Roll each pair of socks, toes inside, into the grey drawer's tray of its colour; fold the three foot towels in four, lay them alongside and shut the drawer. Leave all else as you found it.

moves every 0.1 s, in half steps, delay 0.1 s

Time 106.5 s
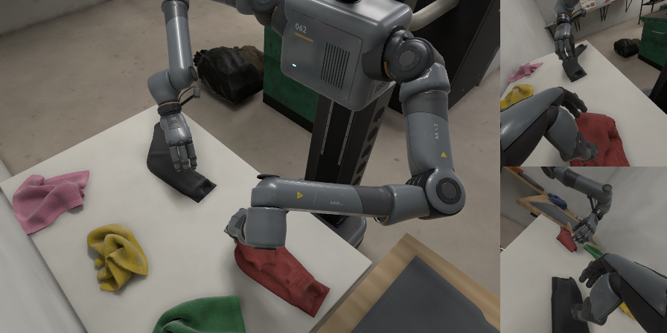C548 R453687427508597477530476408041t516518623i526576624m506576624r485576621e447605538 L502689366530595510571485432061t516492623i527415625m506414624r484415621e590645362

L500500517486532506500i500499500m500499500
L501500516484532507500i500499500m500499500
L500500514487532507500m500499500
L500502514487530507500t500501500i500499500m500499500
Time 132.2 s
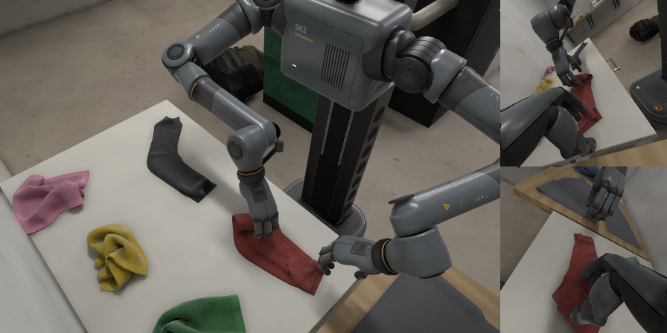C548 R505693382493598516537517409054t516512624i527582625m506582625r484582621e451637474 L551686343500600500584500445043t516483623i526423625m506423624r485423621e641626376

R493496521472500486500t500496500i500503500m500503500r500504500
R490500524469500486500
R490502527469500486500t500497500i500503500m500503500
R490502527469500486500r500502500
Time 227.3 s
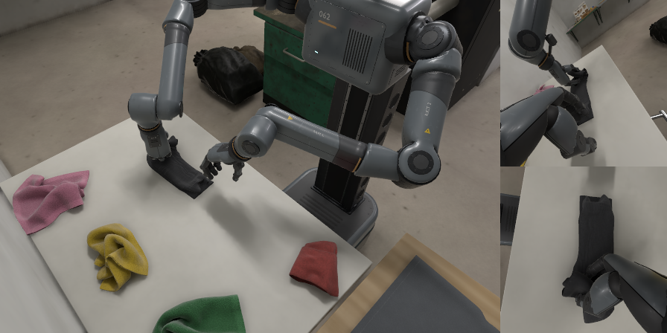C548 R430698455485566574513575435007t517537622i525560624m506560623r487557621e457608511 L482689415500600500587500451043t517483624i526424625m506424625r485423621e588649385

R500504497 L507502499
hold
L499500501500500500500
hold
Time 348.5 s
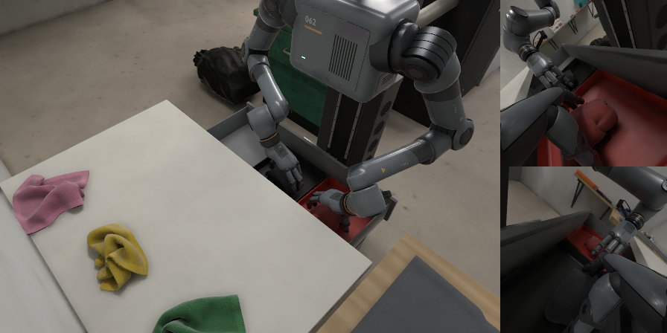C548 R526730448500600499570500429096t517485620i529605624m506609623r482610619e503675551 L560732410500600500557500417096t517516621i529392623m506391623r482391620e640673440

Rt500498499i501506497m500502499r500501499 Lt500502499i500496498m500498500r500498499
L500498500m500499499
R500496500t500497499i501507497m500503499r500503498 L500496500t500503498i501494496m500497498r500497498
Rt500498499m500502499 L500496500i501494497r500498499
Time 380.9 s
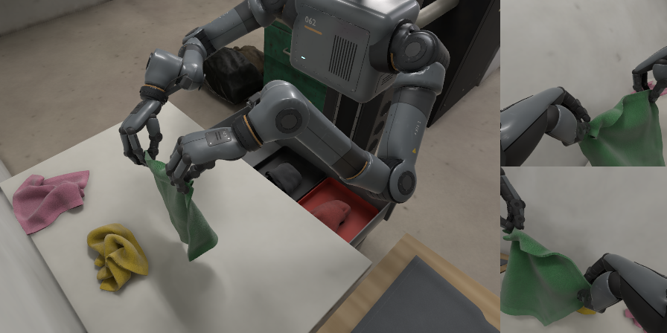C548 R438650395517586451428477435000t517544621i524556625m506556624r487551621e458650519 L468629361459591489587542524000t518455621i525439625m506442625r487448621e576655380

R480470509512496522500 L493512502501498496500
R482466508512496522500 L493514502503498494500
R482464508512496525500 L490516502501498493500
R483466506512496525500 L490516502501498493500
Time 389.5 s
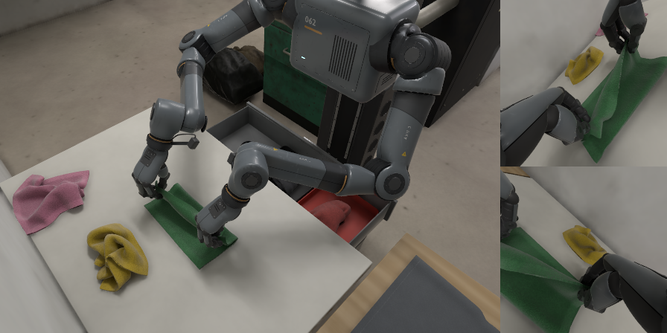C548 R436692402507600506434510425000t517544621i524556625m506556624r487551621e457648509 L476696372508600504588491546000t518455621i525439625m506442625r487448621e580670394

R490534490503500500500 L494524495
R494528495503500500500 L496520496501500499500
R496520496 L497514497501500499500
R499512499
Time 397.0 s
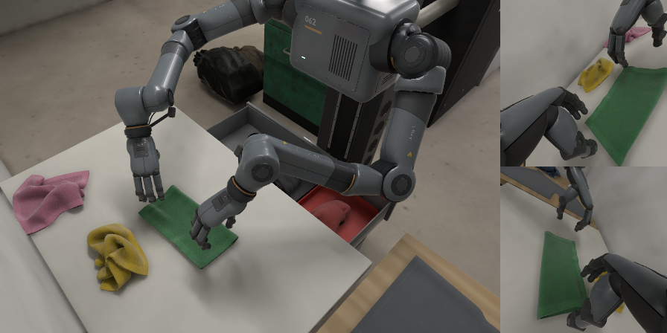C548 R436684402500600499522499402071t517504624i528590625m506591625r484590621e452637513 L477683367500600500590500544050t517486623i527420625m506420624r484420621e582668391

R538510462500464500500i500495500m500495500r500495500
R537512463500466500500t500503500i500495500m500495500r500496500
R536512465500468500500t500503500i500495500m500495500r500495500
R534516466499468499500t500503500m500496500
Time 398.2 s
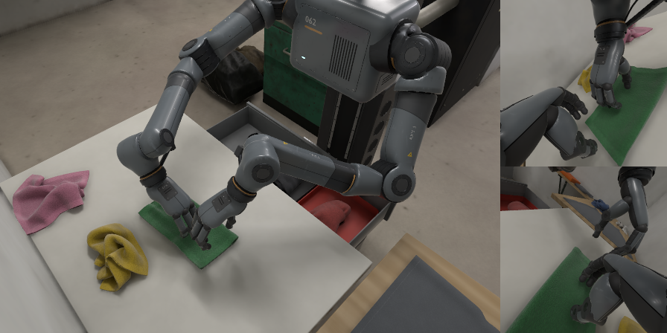C548 R454697384501600499574498432046t517515623i526577624m506579625r485579621e462639481 L477683367500600500590500544050t517486623i527420625m506420624r484420621e582668391

R499520501i500501500
R500516500i500501500
R500514500
R500512500
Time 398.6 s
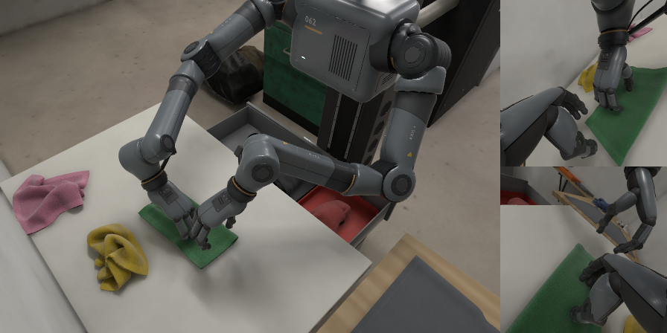C548 R454701384501600499573498432049t517514623i526579625m506579624r485579621e463641481 L477683367500600500590500544050t517486623i527420625m506420624r484420621e582668391

R500510500
R500510500
hold
Ri500501500
hold
Rr500499500
R500506500t500506500i500497500m500499500r501494500
R500504500t501512499i500494500m500497500
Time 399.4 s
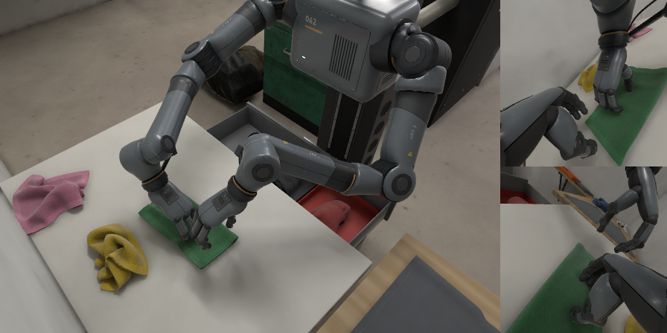C548 R454701384501600498573498432049t517513623i526578625m506579624r485579621e463641480 L478683367500600499590500544050t517486623i527420625m506420624r484420621e582668391

Rt502523496i499488498m500494499
Rt503531492i499482496m500490498r500496500
Rt502521494i499486497r500495500
Rt500506499i500494499m500494500r501493500
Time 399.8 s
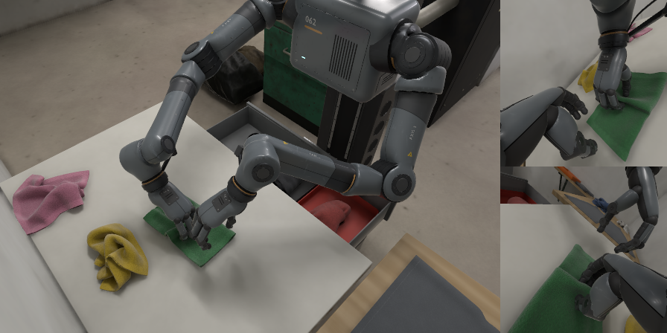C548 R454701383501600498573498432014t519538619i525565622m506571623r485572621e463641480 L478683367500600500590500544050t517486623i527420625m506420624r484420621e582668391

R499502501t499497502i500499501m500498501r500496500
Rt499491503i500503501m500501501r500501500
Rt499484504i501508502m500505502r500505500
Rt499483503i501509501r499506500
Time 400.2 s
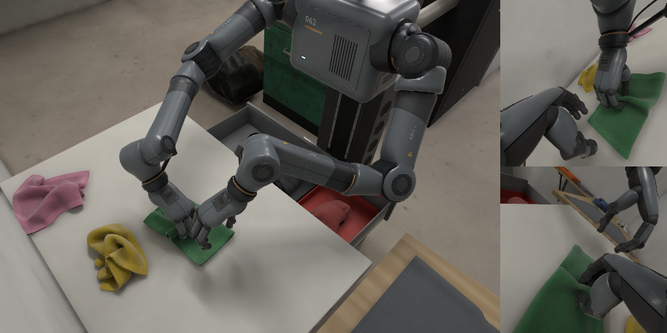C548 R454701384501600498573498432015t518535621i525565623m506569623r485569621e463641480 L478683367500600500590500544050t517486623i527420625m506420624r484420621e582668391

Rt499485502i501509501m500505501
Rt499488502i501507501m500504501
Rt499491501m500504501
Ri500504501
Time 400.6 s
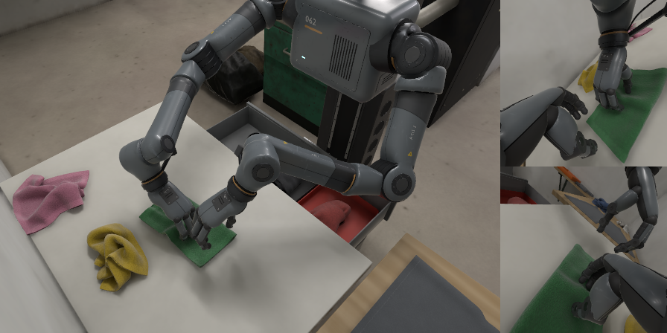C548 R454701384501600498573498432038t517519624i526574624m506573624r485574621e463641481 L478683367500600499590500544050t517486623i527420625m506420624r484420621e582668391

Rt500502500i500501500m500501500r500497500
Rt501515498i500494499m500496499r500495500
Rt502526494i499487497m500493498
Rt503535489i499482496m500490497
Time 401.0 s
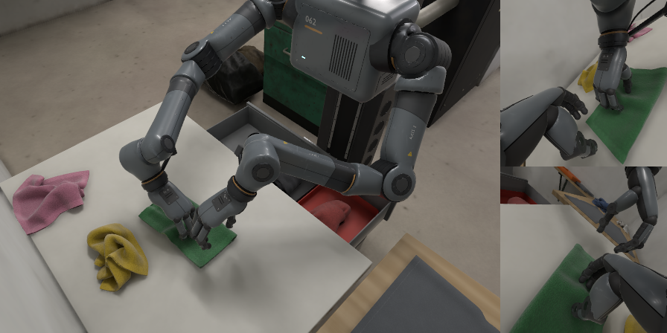C548 R454701384501600498573498432033t517523623i526573624m506573624r485571621e463641481 L478683367500600500590500544050t517486623i527420625m506420624r484420621e582668391

Ri499485496m500491498r500497500
Rt502514495i499491498m500493499r500496500
Rt502513495i499489497m500493499r500495500
Rr500496500
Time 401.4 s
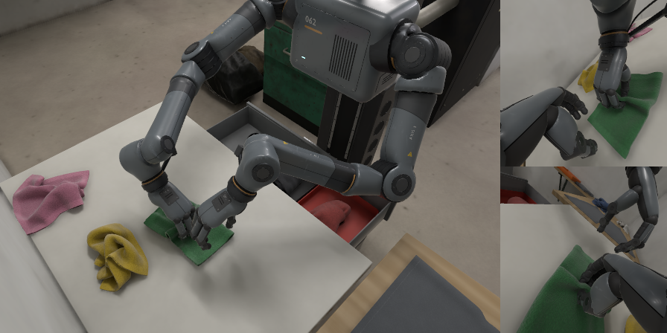C548 R454701384501600498573498432007t518542619i525564623m506565623r486566621e463641481 L478683367500600500590500544050t517486623i527420625m506420624r484420621e582668391

Rt502516494i499487497m500493499r500496500
Rt502515494
Rt502517493i499486496m500492498r500497500
Rt502519492i499485495m500491498r500497500
Rr500497500
Rt503520491i499484495m500491497
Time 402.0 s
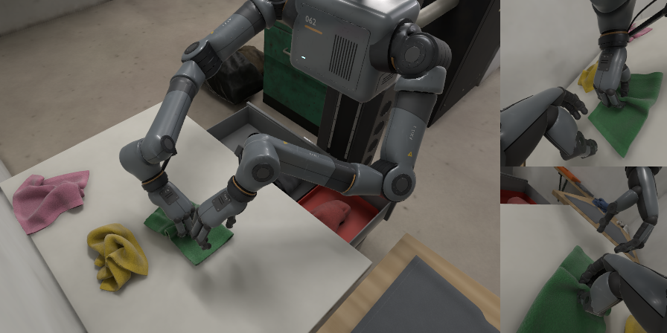C548 R454701384501600498573498432005t518542620i525563624m506563624r486560621e463641481 L478683367500600500590500544050t517486623i527420625m506420624r484420621e582668391

Rr500498500
Rt503521490i499483494
Rm500491497r500498500
hold
hold
Ri499483494m500491496
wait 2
Rt503522490
Ri499482494r500499499
Rm500490497
Rr500498500
Rt503523489m500490496
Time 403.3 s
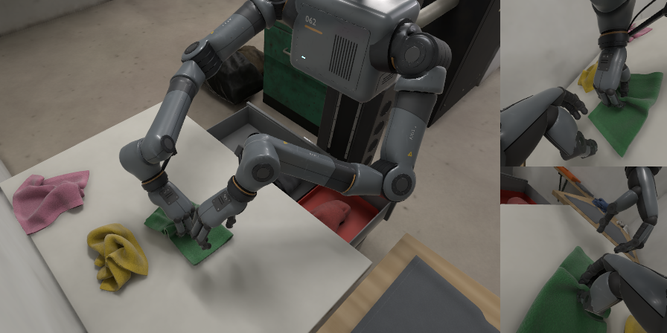C548 R454701384501600498573498432004t518541621i525562625m506562625r486558621e463641481 L478683367500600500590500544050t517486623i527420625m506420624r484420621e582668391

R499502501i498481493m500490496r500498500
R499496501
R499488501
R499478501m500490496
R500470500
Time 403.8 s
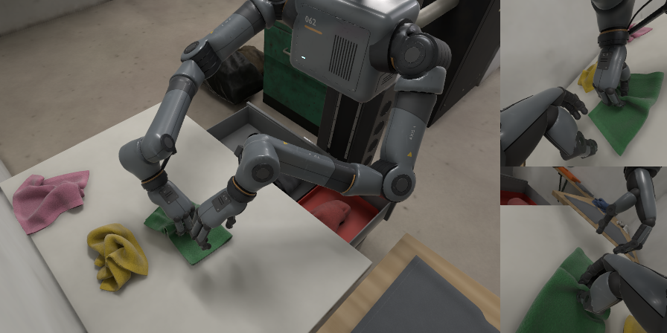C548 R454700384501600499573498432004t518541621i525562625m506561625r487556621e463641481 L477683367500600500590500544050t517486623i527420625m506420624r484420621e582668391

R500466500e487482505
R500466500m500490496r500499500
R500468500
R500474500
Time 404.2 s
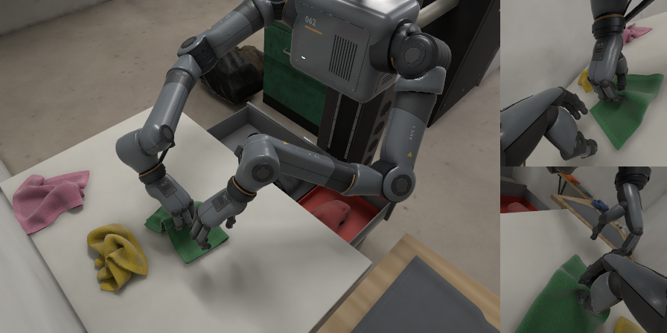C548 R454693384501600498573498432004t518541621i525562625m506561625r487556621e461638482 L477683367500600500590500544050t517486623i527420625m506420624r484420621e582668391

R500480500
R500486500t503524489
hold
hold
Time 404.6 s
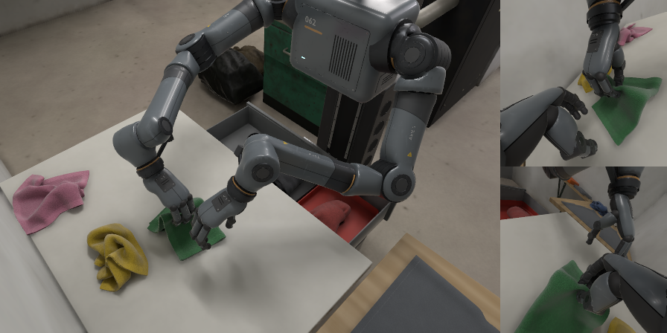C548 R454688384501600498573498432004t518541621i525562625m506561625r487556621e460636483 L477683367500600500590500544050t517486623i527420625m506420624r484420621e582668391

Rt503524488i498480492m500489495r500499500
hold
R501492501
R501480501
R500466503
R502456504
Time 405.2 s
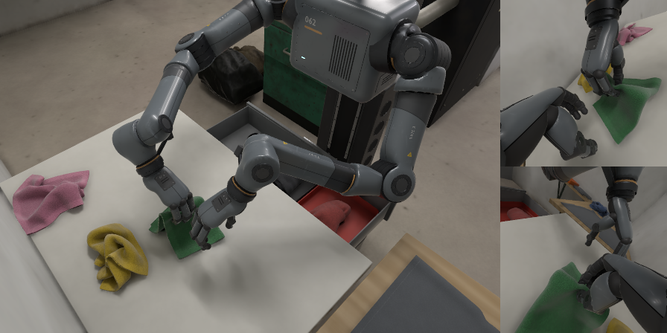C548 R454686384501600499573498432004t518542621i525562625m506561625r487555621e459636483 L477683367500600500590500544050t517486623i527420625m506420624r484420621e582668391

R503450506501500501500
R503448508
R503454511
R503464511501500499500
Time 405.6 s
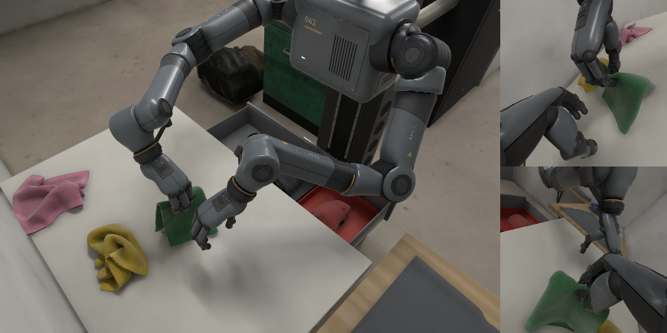C548 R454676385500600499573500432004t518542621i525562625m506561625r487555621e457632485 L477683367500600500590500544050t517486623i527420625m506420624r484420621e582668391

R501474520
R502482530
R502488545e482498549
R499490562
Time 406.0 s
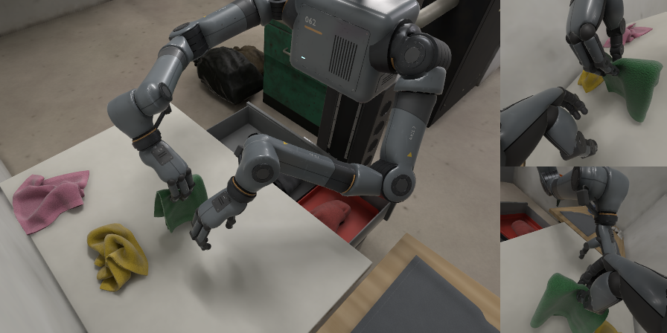C548 R455670390500600500573500432004t518542621i525562625m506561625r487555621e455631490 L477683367500600500590500544050t517486623i527420625m506420624r484420621e582668391

R497490577
R497492585
R497492585
R497494582
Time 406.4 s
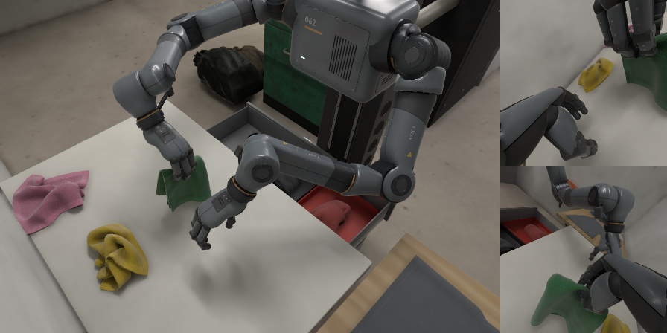C548 R454668405500600499573500432004t518542621i525562625m506561625r487555621e451632506 L477683367500600500590500544050t517486623i527420625m506420624r484420621e582668391

R497496574
R496496562
R497498541
R499500518
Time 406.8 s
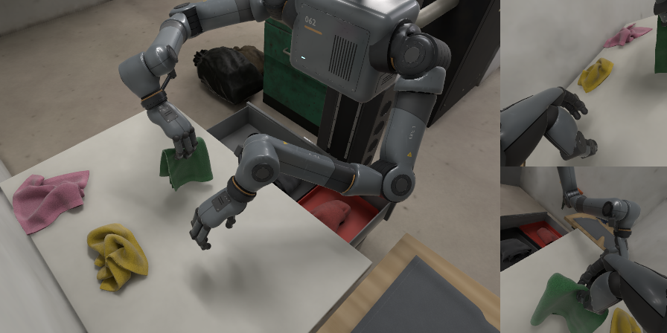C548 R454667421500600499573500432004t518542621i525562625m506561625r487555621e450631522 L477683367500600500590500544050t517486623i527420625m506420624r484420621e582668391

hold
hold
hold
hold
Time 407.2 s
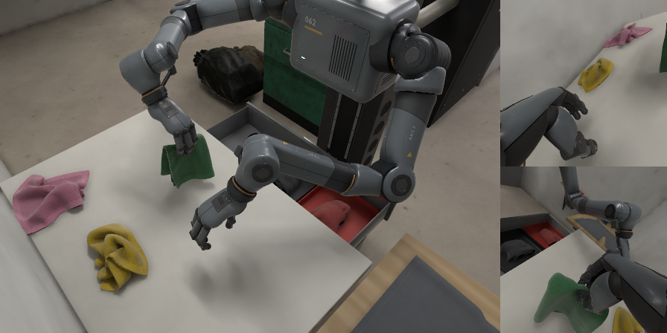C548 R454667423500600500573500432004t518542621i525562625m506561625r487555621e450630524 L477683367500600500590500544050t517486623i527420625m506420624r484420621e582668391

hold
hold
hold
hold
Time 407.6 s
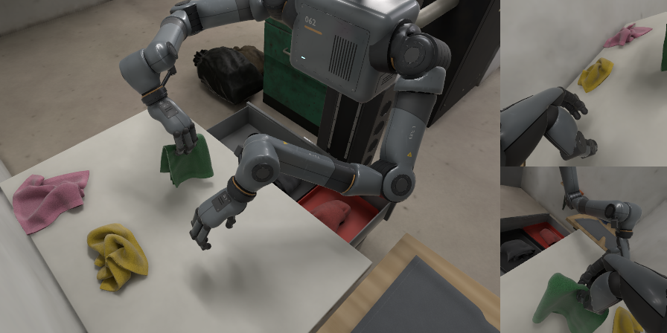C548 R454667424500600500573500432004t518542621i525562625m506561625r487555621e450630524 L477683367500600500590500544050t517486623i527420625m506420624r484420621e582668391

hold
hold
hold
hold
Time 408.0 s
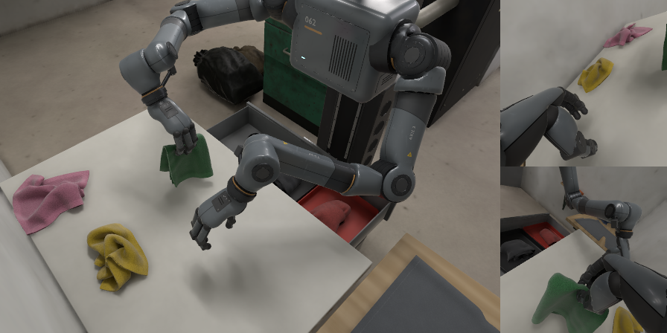C548 R454667424500600500573500432004t518542621i525562625m506561625r487555621e450630524 L477683367500600500590500544050t517486623i527420625m506420624r484420621e582668391

hold
hold
hold
hold
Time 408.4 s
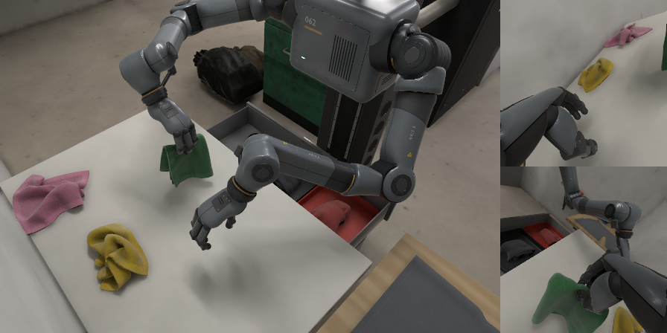C548 R454667423500600500573500432004t518542621i525562625m506561625r487555621e450630524 L477683367500600500590500544050t517486623i527420625m506420624r484420621e582668391

hold
hold
hold
hold
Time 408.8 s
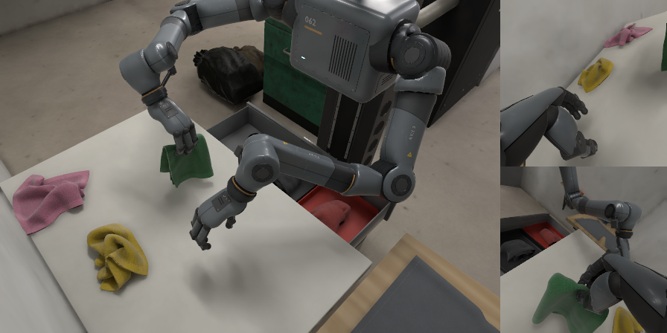C548 R454667424500600500573500432004t518542621i525562625m506561625r487555621e450630524 L477683367500600500590500544050t517486623i527420625m506420624r484420621e582668391

hold
hold
hold
hold
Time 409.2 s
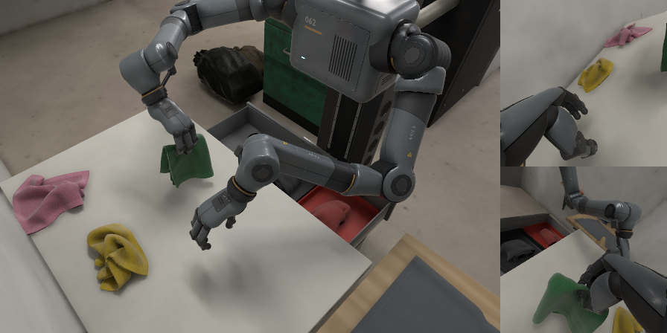C548 R454667424500600500573500432004t518542621i525562625m506561625r487555621e450630524 L477683367500600500590500544050t517486623i527420625m506420624r484420621e582668391

hold
hold
hold
hold
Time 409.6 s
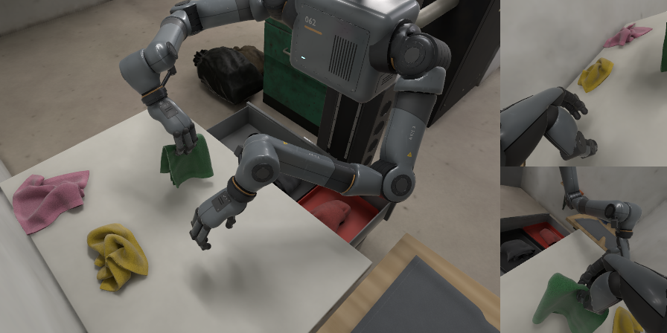C548 R454667424500600500573500432004t518542621i525562625m506561625r487555621e450630524 L477683367500600500590500544050t517486623i527420625m506420624r484420621e582668391

hold
hold
hold
hold
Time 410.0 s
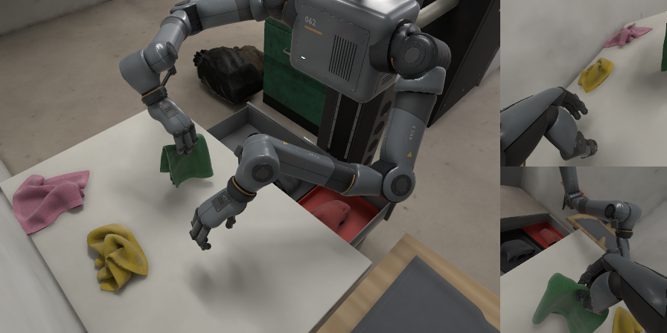C548 R454667424500600500573500432004t518542621i525562625m506561625r487555621e450630524 L477683367500600500590500544050t517486623i527420625m506420624r484420621e582668391

hold
hold
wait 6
R499500518
R497500541
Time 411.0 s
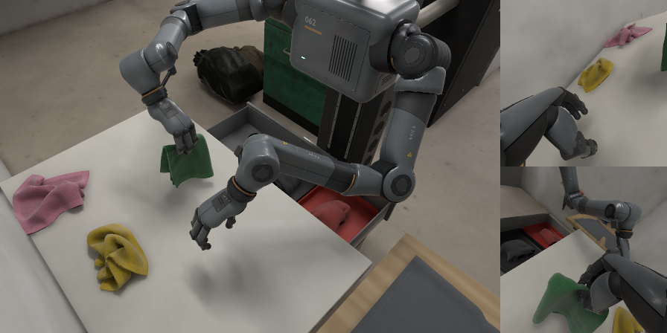C548 R454667424500600500573500432004t518542621i525562625m506561625r487555621e450630524 L477683367500600500590500544050t517486623i527420625m506420624r484420621e582668391

R496498560501502499500
R498498572e511474568
R499500584503500497500
R499502592503500497500
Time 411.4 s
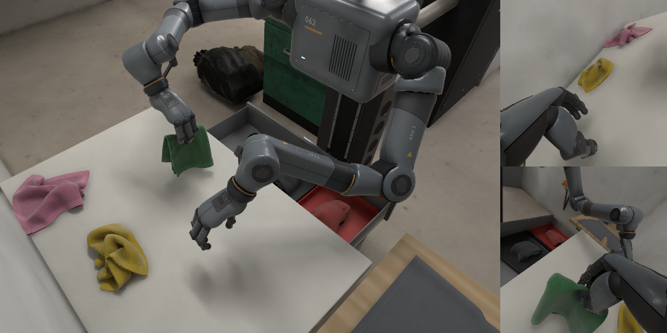C548 R453667435500600500573500431004t518542621i525562625m506561625r487555621e452627535 L477683367500600500590500544050t517486623i527420625m506420624r484420621e582668391

R498502599503500497500
R499502603503502497500
R501502605503502497500
R501502605504500496500
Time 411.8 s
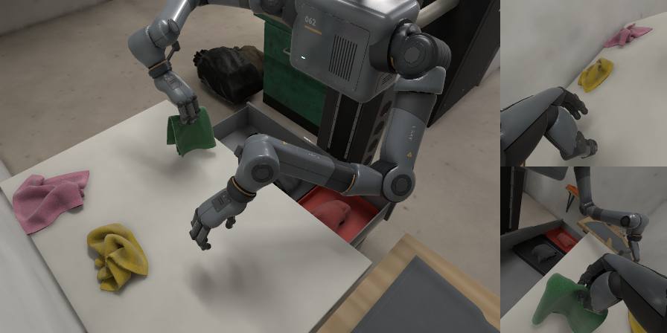C548 R453668456502600501572500431004t518542621i525562625m506561625r487555621e459617554 L477683367500600500590500544050t517486623i527420625m506420624r484420621e582668391

R503502599504500496500e551376542
R505502595
R509504596506502497500
R510508597
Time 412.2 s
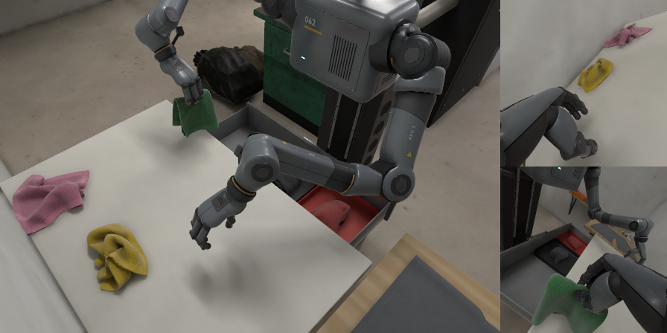C548 R454669478504600503572499430004t518542621i525562625m506561625r487555621e470590563 L477683367500600500590500544050t517486623i527420625m506420624r484420621e582668391

R512510599506502497500e549422486
R512512599504502496500e543460507
R514518590504502496500e533484517
R515524577504500496500e522496518
